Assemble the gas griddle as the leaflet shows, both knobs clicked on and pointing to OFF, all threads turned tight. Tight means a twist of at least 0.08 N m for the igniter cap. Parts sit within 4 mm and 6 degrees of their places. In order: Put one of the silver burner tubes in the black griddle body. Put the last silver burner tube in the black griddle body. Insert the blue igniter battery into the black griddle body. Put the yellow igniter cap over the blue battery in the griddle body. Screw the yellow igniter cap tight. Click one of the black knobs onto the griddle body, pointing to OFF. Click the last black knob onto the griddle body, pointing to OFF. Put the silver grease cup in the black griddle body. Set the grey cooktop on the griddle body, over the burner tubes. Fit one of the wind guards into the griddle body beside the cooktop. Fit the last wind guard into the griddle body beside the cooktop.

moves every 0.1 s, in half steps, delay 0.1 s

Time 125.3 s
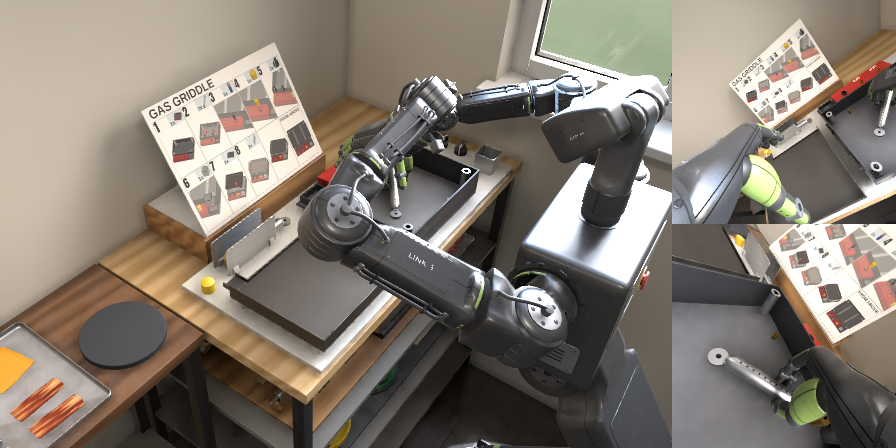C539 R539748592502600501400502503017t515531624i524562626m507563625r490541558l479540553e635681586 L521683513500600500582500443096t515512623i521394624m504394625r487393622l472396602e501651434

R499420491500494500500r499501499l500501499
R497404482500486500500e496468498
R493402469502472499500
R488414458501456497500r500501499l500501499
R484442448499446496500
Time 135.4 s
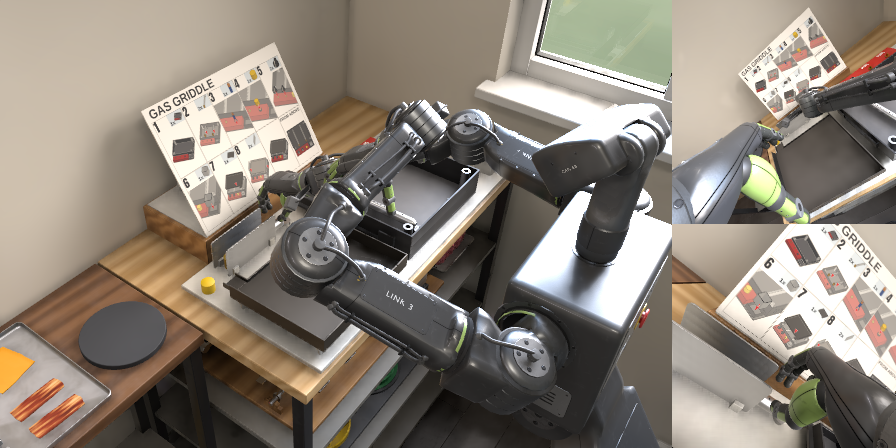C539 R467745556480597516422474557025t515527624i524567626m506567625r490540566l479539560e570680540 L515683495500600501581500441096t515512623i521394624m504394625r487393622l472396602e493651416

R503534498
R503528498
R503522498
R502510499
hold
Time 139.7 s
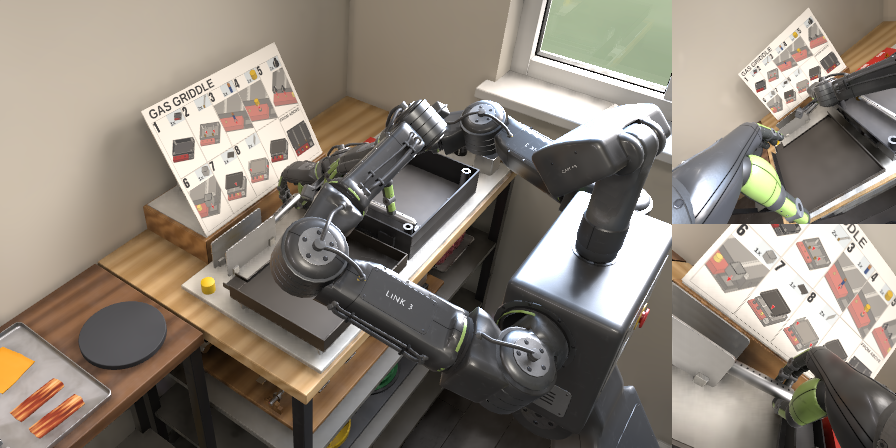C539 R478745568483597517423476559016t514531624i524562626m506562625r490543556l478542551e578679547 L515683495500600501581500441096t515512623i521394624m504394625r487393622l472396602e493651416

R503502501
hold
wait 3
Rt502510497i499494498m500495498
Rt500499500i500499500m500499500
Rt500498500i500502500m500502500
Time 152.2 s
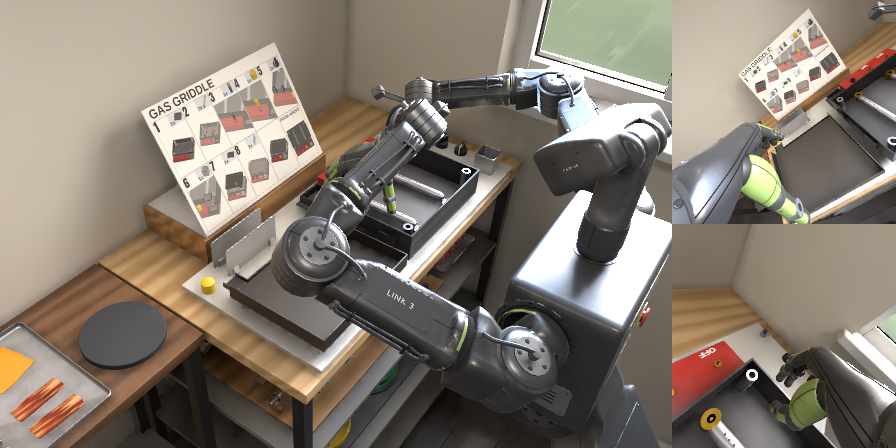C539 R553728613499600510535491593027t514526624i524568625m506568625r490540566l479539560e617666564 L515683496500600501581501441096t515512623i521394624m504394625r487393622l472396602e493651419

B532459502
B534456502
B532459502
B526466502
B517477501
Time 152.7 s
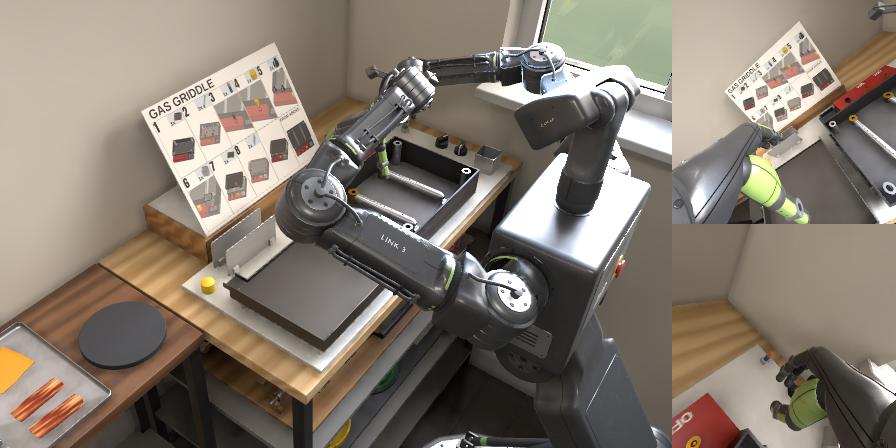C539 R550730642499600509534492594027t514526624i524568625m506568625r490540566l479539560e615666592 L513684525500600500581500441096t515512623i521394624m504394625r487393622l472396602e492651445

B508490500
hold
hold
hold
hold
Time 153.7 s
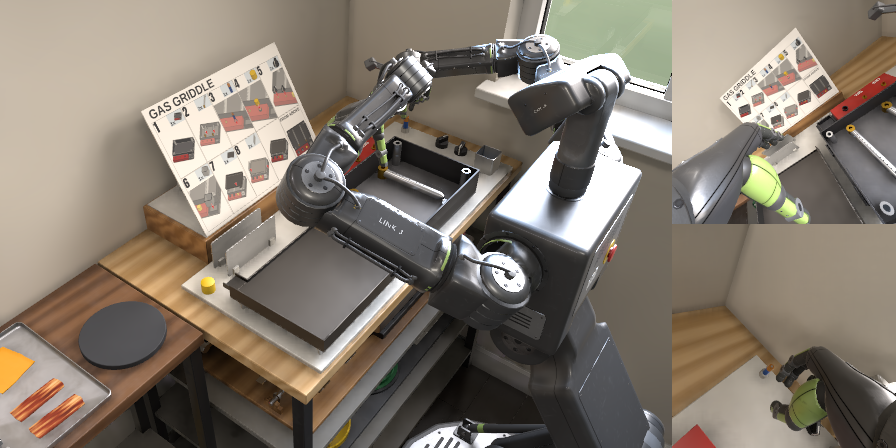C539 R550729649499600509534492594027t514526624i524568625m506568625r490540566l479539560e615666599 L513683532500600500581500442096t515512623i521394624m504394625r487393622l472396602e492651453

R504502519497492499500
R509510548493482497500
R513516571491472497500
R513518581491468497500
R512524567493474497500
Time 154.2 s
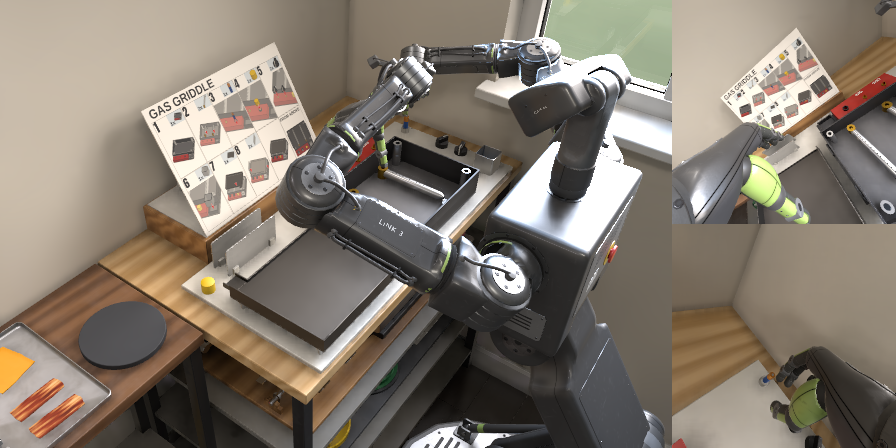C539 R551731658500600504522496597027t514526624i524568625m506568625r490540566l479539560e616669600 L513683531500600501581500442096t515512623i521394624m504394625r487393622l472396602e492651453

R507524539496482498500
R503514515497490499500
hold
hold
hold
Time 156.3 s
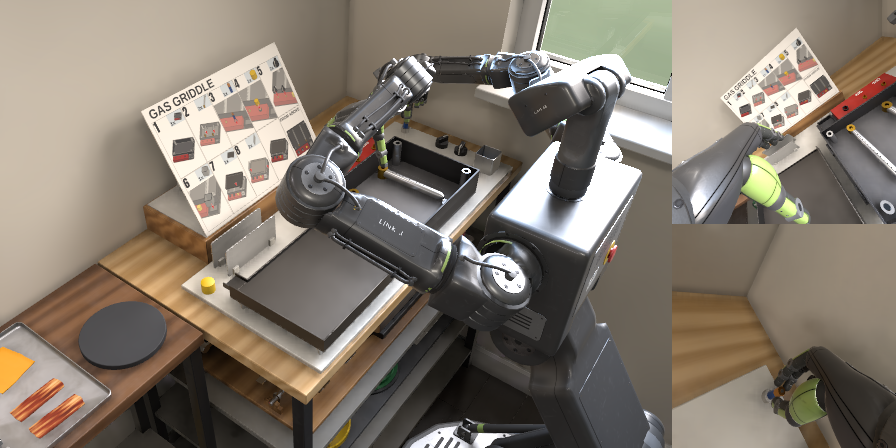C539 R553745668501600499508501600013t515532624i524559626m506561625r490540566l479539560e613677601 L513683531500600500581500442096t515512623i521394624m504394625r487393622l472396602e492651452

Rt500503500i500494499m500496500
Rt500504500i500494499m500495500
Rt500499500i500499500m501500500
Rt500504499i499498499m500499499r500500499l500500499
Rt501506498r500500497l501500497
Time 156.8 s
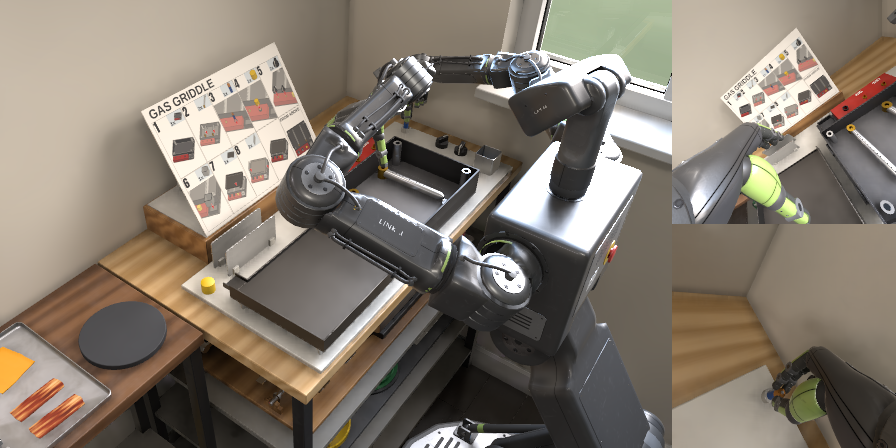C539 R553745668501600499508501600008t515533625i524553626m506557626r490540566l479539560e613677601 L513683531500600500581500442096t515512623i521394624m504394625r487393622l472396602e492651452

Ri499497499m500497499
Rr500500497l501500497
Rr500500497
Rt500505499l500501498
Rr499501498
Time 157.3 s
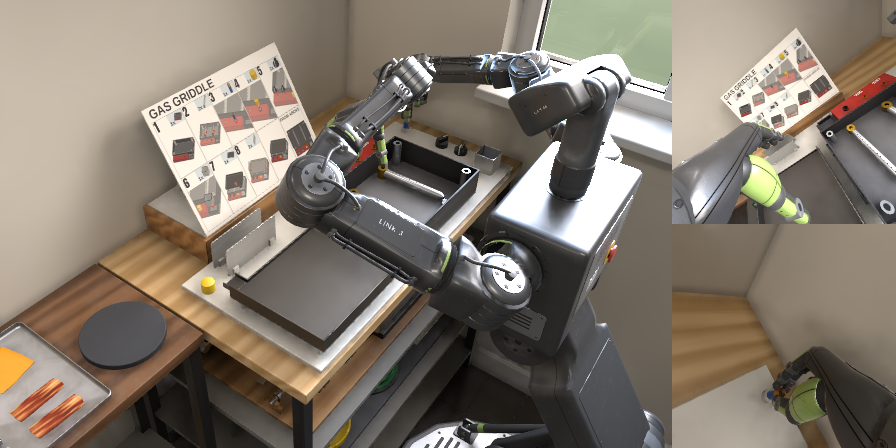C539 R553745668501600499508501600006t515534624i524553626m507557625r490540561l479539556e613677601 L513683531500600500581500442096t515512623i521394624m504394625r487393622l472396602e492651452

R501492497
R501472497
R498448494
R492424481498492501500
R482412464498480501500
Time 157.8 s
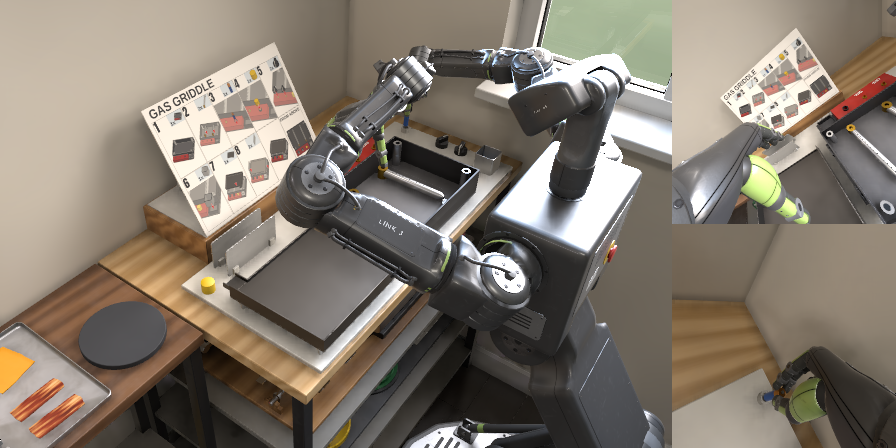C539 R553738668501600499507501600006t515534624i524553626m507557625r490541560l479540555e614675601 L513683531500600500581500442096t515512623i521394624m504394625r487393622l472396602e492651452

R467428442500466500500e522464497
R452454424500456500500
R443474415499450498500
R442486409499446498500
R442492409497446499500
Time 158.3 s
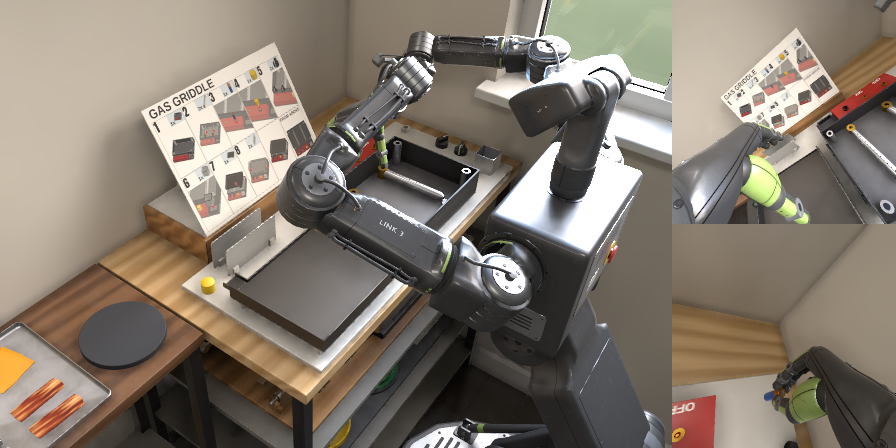C539 R541724650502600499469502595006t515534624i524553626m507557625r490541560l479540555e620667600 L513683531500600501581500442096t515512623i521394624m504394625r487393622l472396602e492651452

R442492409498446501500e492494498
R442492409500446500500e486492497
R442490409500446500500e479496498
R441492407497446499500e473500497
R441492407497446499500e468500496
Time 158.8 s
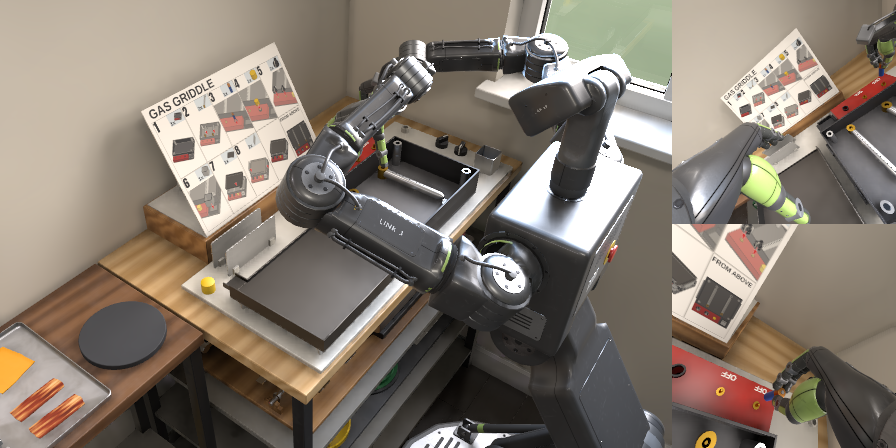C539 R524723625503600499426503567006t515534624i524553626m507557625r490541560l479540555e618666600 L513683531500600501581500442096t515512623i521394624m504394625r487393622l472396602e492651453

R442490406497446499500e462502495
R443492408498446501500e457504494
R444500412498448501500e453510491
R449508419500452500500t502505498m499496498e447516490
R467528445500468500500e464518493
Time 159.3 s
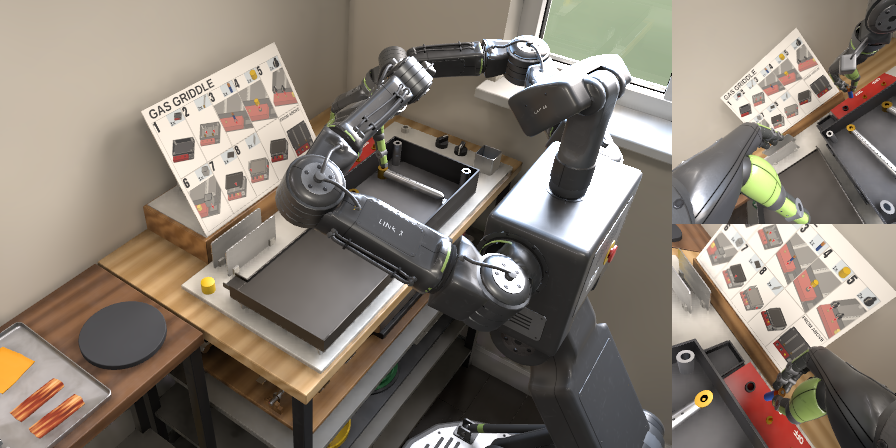C539 R508723601504600499403504522006t515534624i524553626m507557625r490541560l479540555e607666598 L513683531500600500581500442096t515512623i521394624m504394625r487393622l472396602e492651453

R486540473500484500500
R499528491
Rt500505499m500498499
R502498499
hold
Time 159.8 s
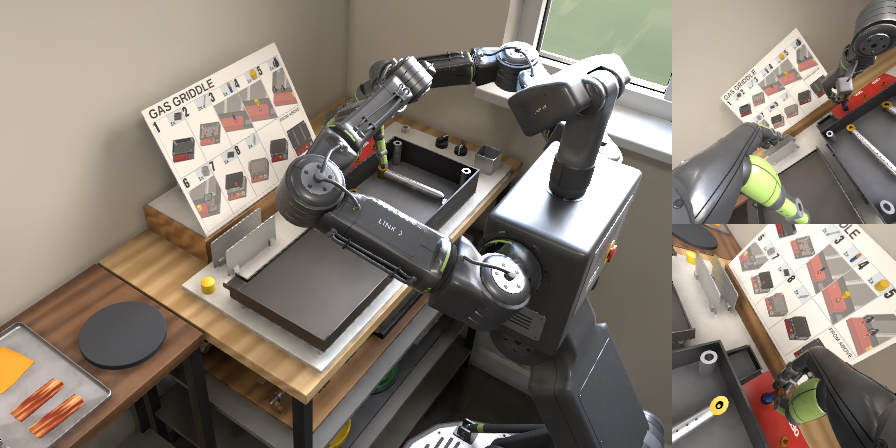C539 R505729596504600499401504511006t516534624i524553626m506556625r490541560l479540555e602670597 L513683531500600500581500442096t515512623i521394624m504394625r487393622l472396602e492651453

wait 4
R502496499
hold
Rt499505499
hold
hold
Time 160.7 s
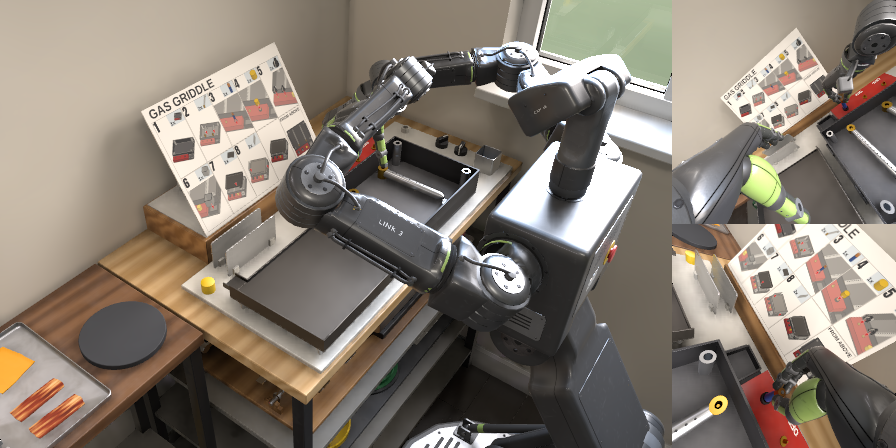C539 R505729596504600499401504511006t516534624i524553626m506557625r490541560l479540555e602670597 L513683531500600501581500442096t515512623i521394624m504394625r487393622l472396602e492651453

R503498498499500503500
R503498498501500504500
R503500498502500503500
R503500498502500503500
R502504499
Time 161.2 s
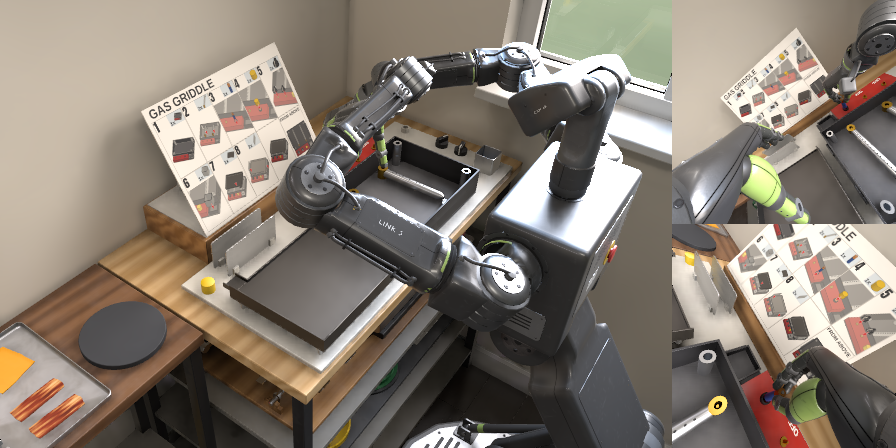C539 R505729596502600500401502511006t515534624i524553626m506557625r490541560l479540555e603670598 L513683531500600501581500442096t515512623i521394624m504394625r487393622l472396602e492651453

R501508497
R501510497
R501510497
hold
hold
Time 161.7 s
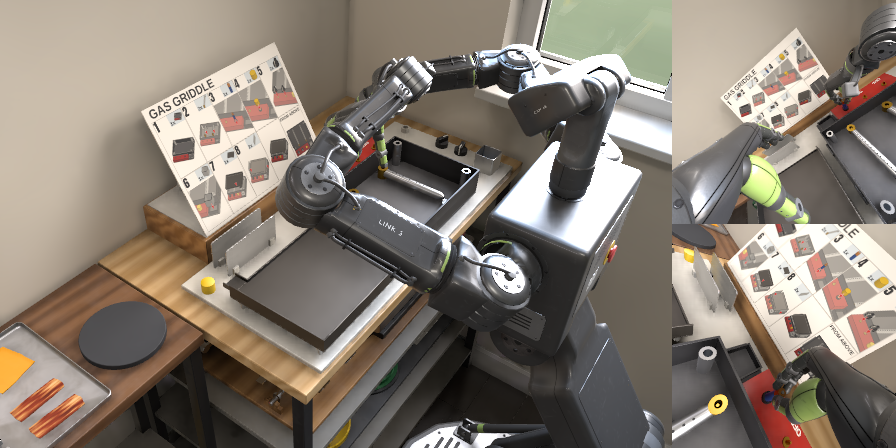C539 R505732597501600500401501511006t515534624i524553626m506557625r490541560l479540555e604672598 L513683531500600501581500442096t515512623i521394624m504394625r487393622l472396602e492651453

hold
hold
hold
R501510497
R501522497
R501530497
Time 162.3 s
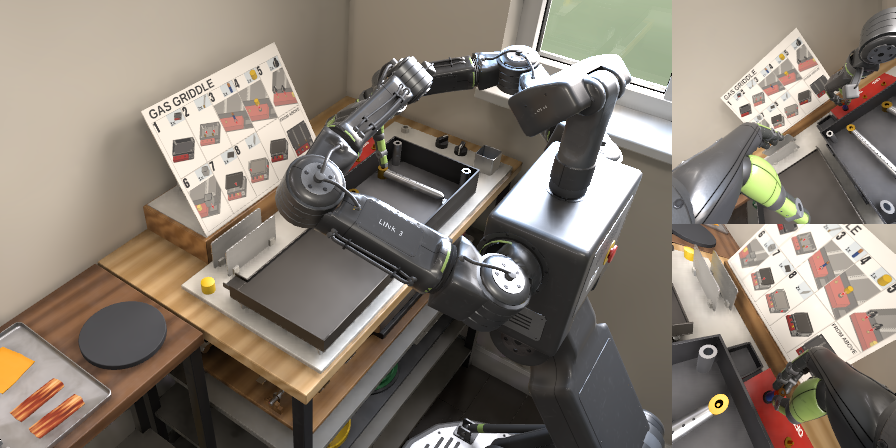C539 R505734596501600500401501511006t515534624i524553626m506557625r490541560l479540555e603672598 L513683531500600501581500442096t515512623i521394624m504394625r487393622l472396602e492651453

R501530497
R501522497
R501514497
R503506498
R503502498
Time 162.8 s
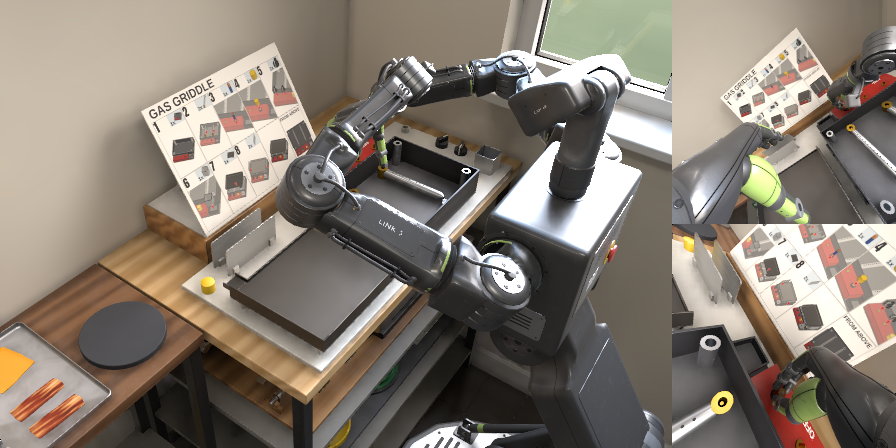C539 R505740596501600500401501511006t515534624i524553625m506557625r490541560l479540555e603676598 L513683531500600501581500442096t515512623i521394624m504394625r487393622l472396602e492651453

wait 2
Rt500503499i500499500m500499500
Rt500501500i500501500m500500501
Rt500498500i500502500m500503500
Rt500496500i500504500m500505500
Rt500493500i501512500m500509501r500500502l500500501
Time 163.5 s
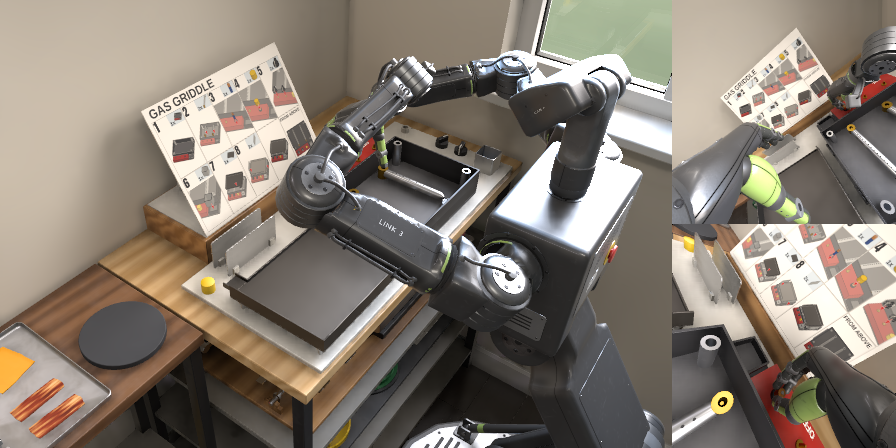C539 R505740596501600500401501511008t515533625i524554626m506557624r490541560l479540555e603676598 L513683531500600501581500442096t515512623i521394624m504394625r487393622l472396602e492651453

Ri500511500m500511502l500500502
Rt500499500m501508502r500501503l500500503
Ri499502500m501501500r500500502l500500502
Rr500500502l500500502
Rr500500502
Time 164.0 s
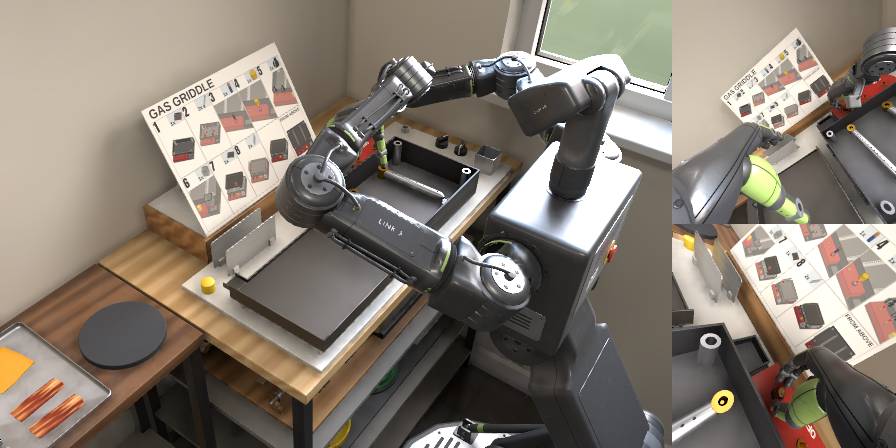C539 R505741596501600500401501511023t515528624i524566626m507567625r490541563l478540558e603676598 L513683531500600500581500442096t515512623i521394624m504394625r487393622l472396602e492651453

Rr500500502
Rl501499501
Rr500499501
Rr500499501
Li501500500r500508501l500501501
Li502500500m501500500r500538496l502520507
Lm502500500r502562471l505552498
Li502500500r502552451l507561471
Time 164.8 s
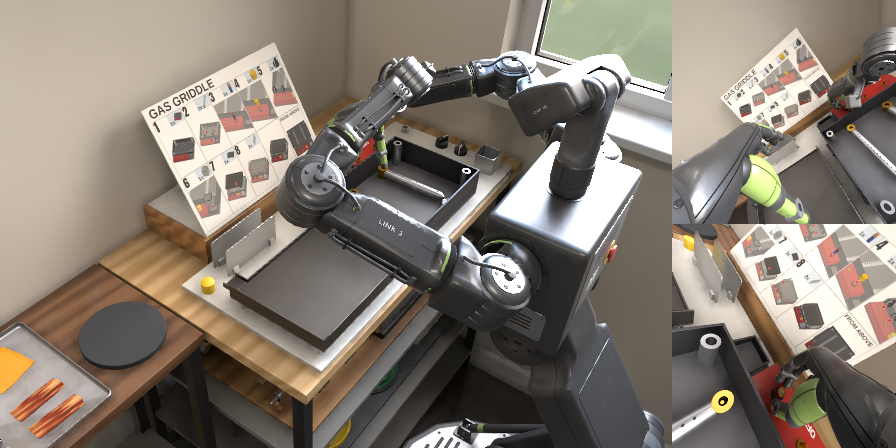C539 R505741596501600500401501511022t515528624i524565626m507566625r490540566l479539559e603676598 L513683531500600501581500442096t515512623i523395624m505394625r487421620l473410608e492651453

Lr503524452l505539452
Lr501504474l502512465
Ll500499484
Lr500500498
R501484497 L491506494500496500500t500498501i500501501m500502500l500499497
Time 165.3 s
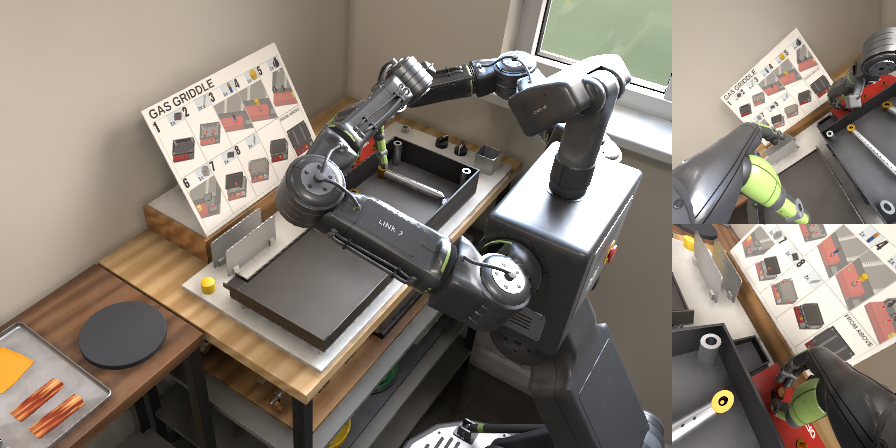C539 R505741596501600500401501511022t515528624i524565626m507566625r490540566l479539559e603676598 L513683531500600501581500442096t515512623i524395624m506394625r490460567l478461562e492651453

R502458496 L475518488500490500500
R501432484500494500500e505468497 L455532480500482500500t500496501i500505501
R503414466500486500500 L436544474500474500500t500478504i499513503m500512501r500500498l501500498
R506408445500480500500 L425552469500470500500t500495501i500502500m500505500r500500499l501500500
R509414428500472500500 L422554469500468500500t500500499i500496498m500503499
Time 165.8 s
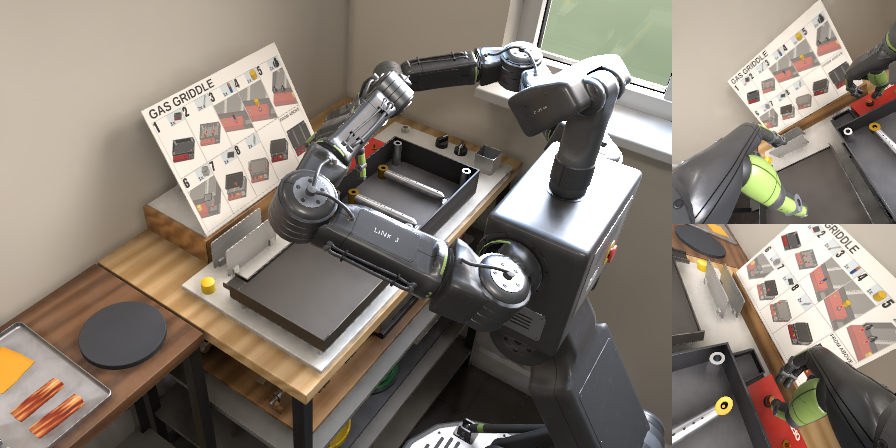C539 R505725592501600500400501504022t515528624i523565626m507566625r490540566l479539559e604670598 L501692527500600500589500455079t515499626i523408628m506402626r490460565l479461559e489655449

R509432425500470500500 L423554470500470500500t500504498i501492497m500503499r500500501
R508446438500476500500 L421554470500470500500t500499499
R506464459499484498500 L421556470499468503500t500496500i500502498m500506501e490528478
R504484481 L422556471499468503500t500498500i500499498m500502500e492524481
L423554473500468500500t500484501i500501500m500508500r500500498l500500498
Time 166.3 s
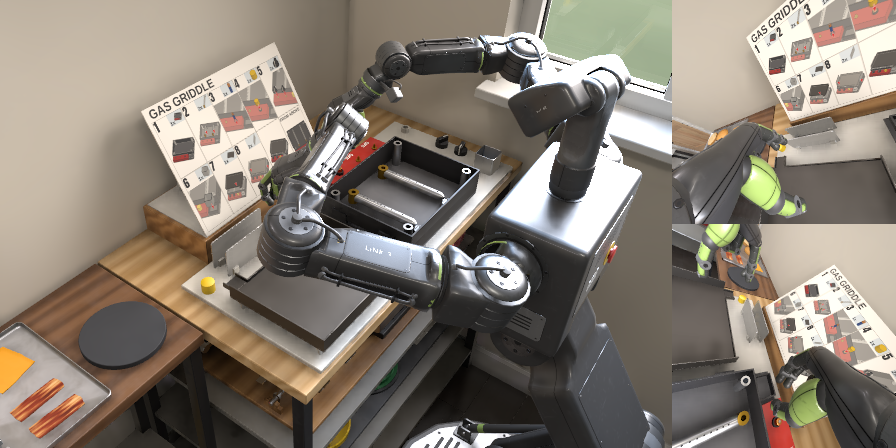C539 R507710577501600500401501483022t515528624i524565626m507566625r490540566l479539559e604664597 L479707520500600500599500484078t515500625i523407627m506407625r490460566l479461560e485664441

L423554473500468500500t500496500i500497499m501504500r500499500l500501500
L423554470499468503500t500498499i500508499m501505500
L423554470499470503500t500500499i500507499m500504500r500500501l500500501
L423552470500470500500t500497500i500509499m500505500
L422554471500468500500t500495500i500504500m500505500
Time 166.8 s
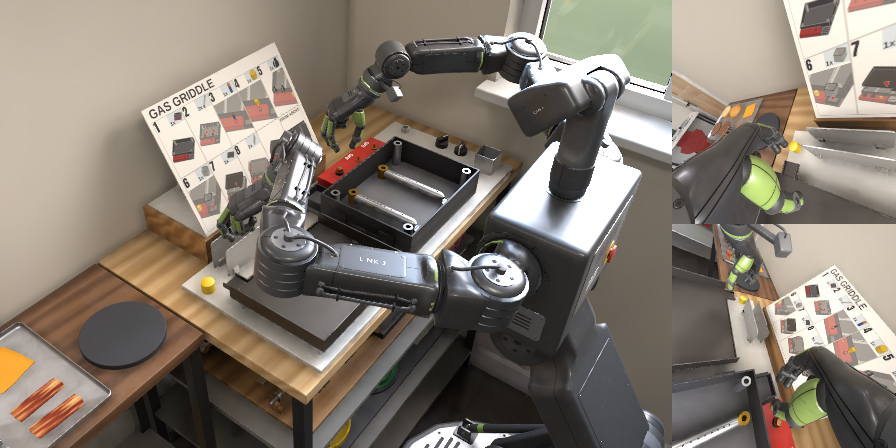C539 R507711577501600500401501483022t515528624i524565626m507566625r490540566l479539559e604664597 L456723513500600500599500514064t515492624i523412626m506415625r490460566l479461560e483673438

L425554472501468502500t500496500i500506500m500505500e499524516
L426552474501470502500t500496500i500505500m500505500
L438548477499476503500t500496500i500505500m500505500
L463544485498484501500t500496500i500505500
L482532491500490500500t500496500
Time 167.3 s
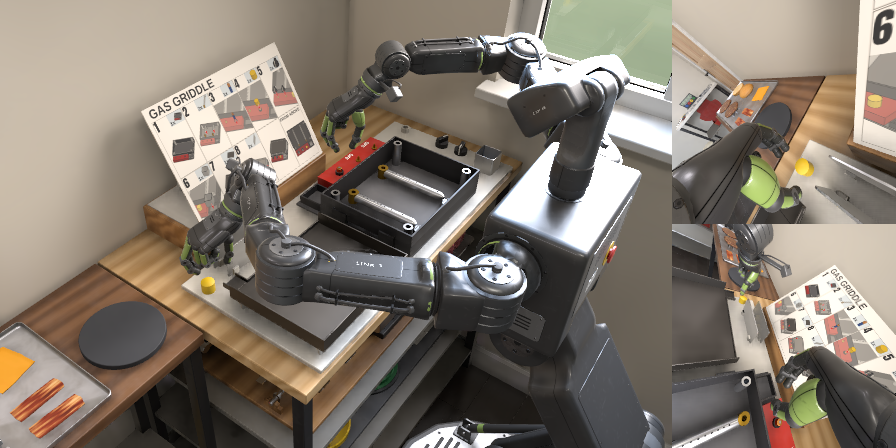C539 R507711577501600500401501483022t515528624i523565626m507566625r490540566l479539559e604664597 L437738506500600500592500540049t515486624i523421625m506423625r490460566l479461560e483680442

L495512496t500488499i500506500m500506499r500500499l500500499
Lt500498500i500501500m499500500r499500500l501500500
Lm500499500r499500500
Lr500500501
hold
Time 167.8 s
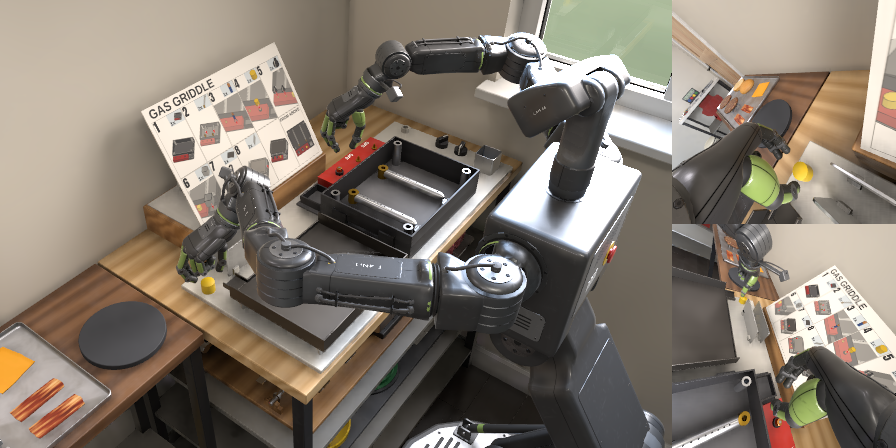C539 R507710577501600500401501483022t515528624i523565626m507566625r490540566l479539559e604664597 L435741505501600500591500542042t515482624i523424625m506424625r490460566l479461560e483683443

hold
R502498499
hold
L504496499
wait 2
L502496499
hold
L502500499
L499518503501500502500
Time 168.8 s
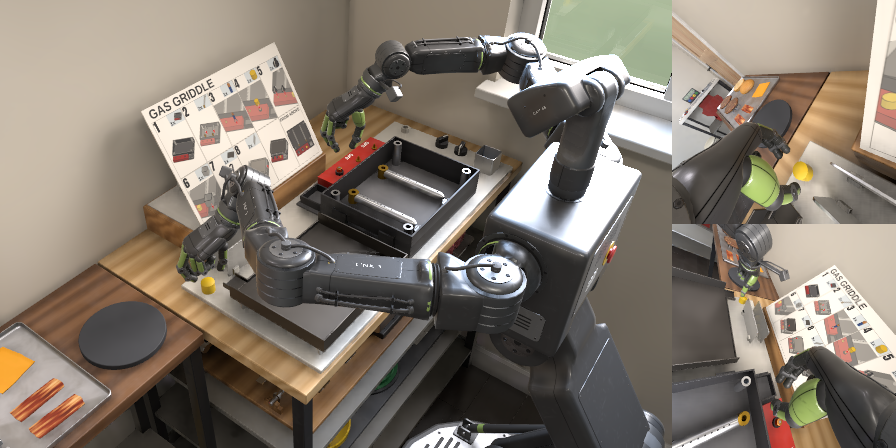C539 R507711577501600500401501483022t515528624i524565626m507566625r490540566l479539559e604664597 L435741506500600500591500542043t515482624i523424625m506424625r490460567l479461560e483683443

L500534507504500502500
L501536504
L500530500
L502516499
hold
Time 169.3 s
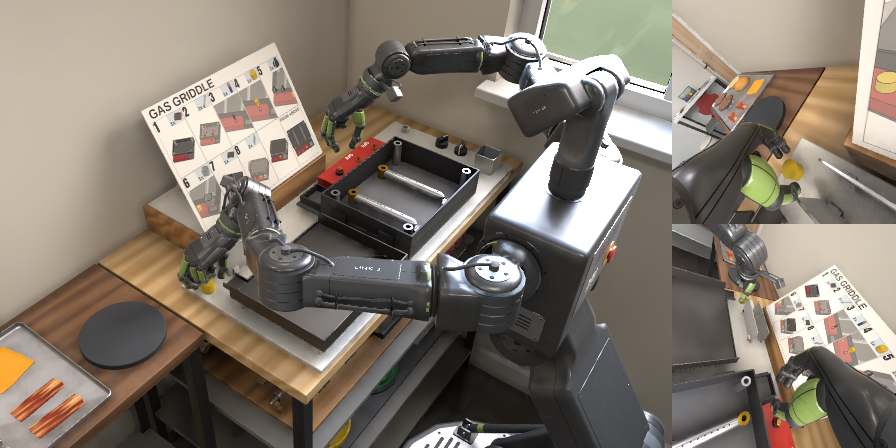C539 R507711577501600500401501483022t515528624i523565626m507566625r490540566l479539559e604664597 L435748507500600502591499542043t515482624i523424625m506424625r490460567l479461560e483687444

hold
Lt500494500i500505500m500505500
hold
Lt500495500i500505500m500505500
Lt500496500i500505500m500505500
Lt500496500i500505500m500505500
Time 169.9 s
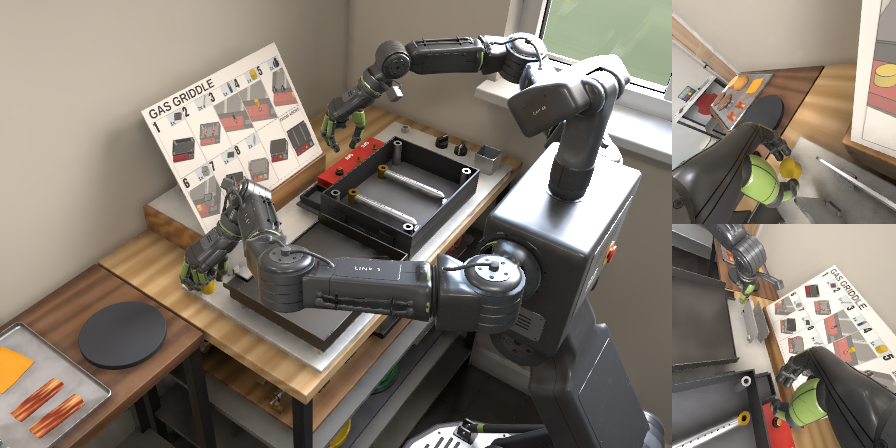C539 R507710577501600500401501483022t515528624i523565626m507566625r490540566l479539559e604664597 L435749507500600502591500542033t515477624i523429625m506429625r490460567l479461560e483687444

L503498498t500496500i500505500m500505500
Lt500496500i500505500m500505500
Lt499500500i500506500m500499500
Lt500494498i500502499m500502499r500500499l500500499
Lt501488497i499503498m500504498r500500497l500500498
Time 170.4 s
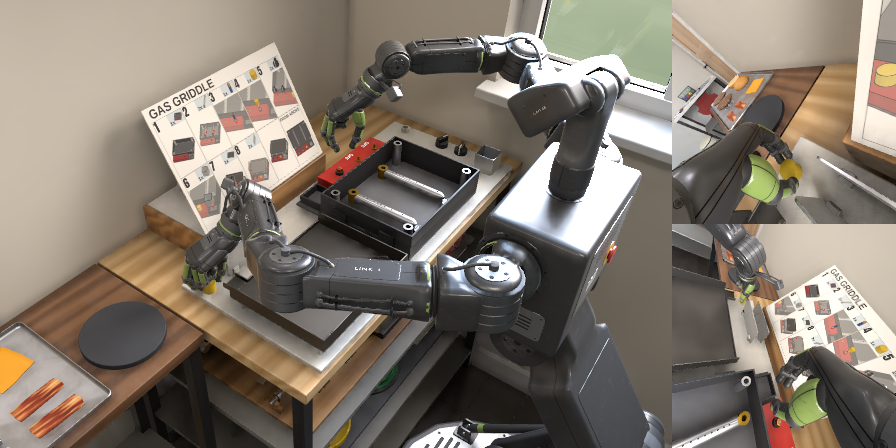C539 R507710577501600500401501483022t515528624i523565626m507566625r490540566l479539559e604664597 L435749507500600502591500542025t515475625i524435626m506434626r490460567l479461560e483687444

Lt502485496i499504498m500506498l500500497
Lt501490498m500505499r500500497
L502498499r500500497l501500497
Lt501490498m500505498r500500497
Lr500500497l501499498
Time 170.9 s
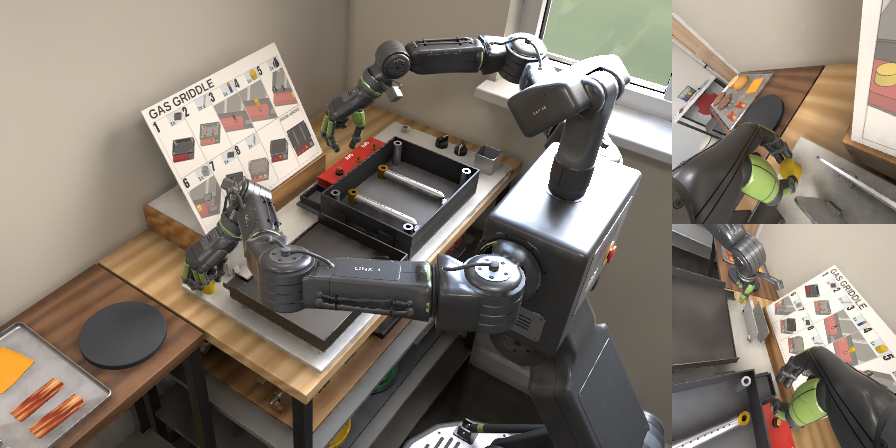C539 R507711577501600500401501483022t515528624i524565626m507566625r490540566l479539559e604664597 L435749507500600502591500542024t515473624i524435625m507434625r490460562l479461556e483687444

Lt501489497r500500497l500500498
Ll500500498
L502486499t501488497i499506499m499505498r500499497l500500498
L503466498l500499498e498478504
Re499496498 L505444494500498500500m500506498
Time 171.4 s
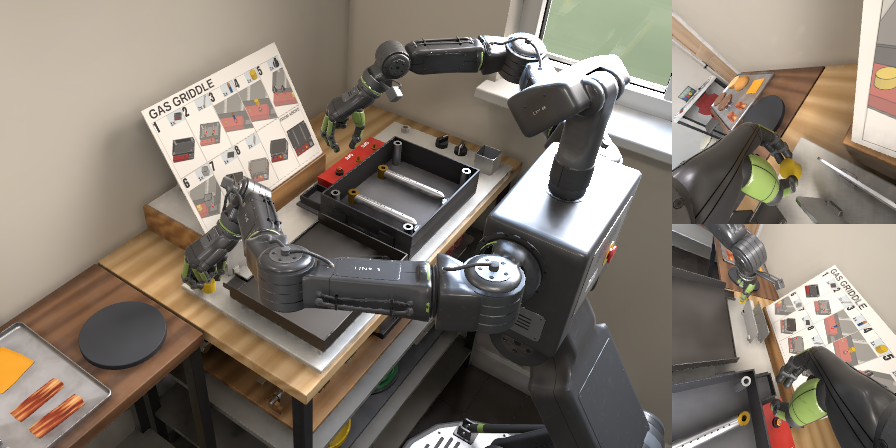C539 R507711577501600500401501483022t515528624i523565626m507566625r490540566l479539559e604664597 L435747507500600502591500542023t516473624i523435625m506434625r490460558l479460552e483687444

L510424486500496500500r499499499l500499499
L514412481500492500500t500488497l500499499
L519416472498488501500
L519424472498486501500t501486497i499507498m499507498r500498499
L517442479500490500500l500499500
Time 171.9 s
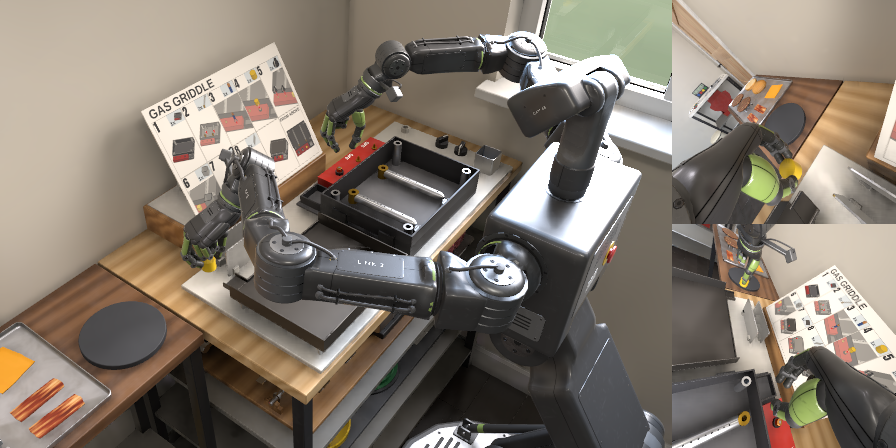C539 R507711577501600500401501483022t515528624i523565626m507566625r490540566l479539559e604664597 L438727502499600501587501549023t515473624i523435626m506434625r490459556l478459551e483677439

L511462485500494500500
L505482494
hold
hold
hold
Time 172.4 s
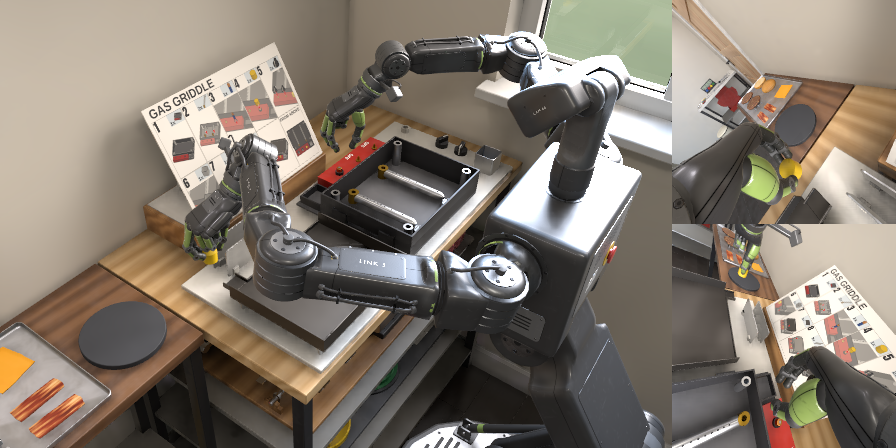C539 R507711577501600500401501483022t515528624i524565626m507566625r490540566l479539559e604664596 L440720499499600501585501552023t516472624i523435625m506434625r490457556l478458551e483673437

hold
L503498498
B500500494
B500500484
B500500473
B500500463
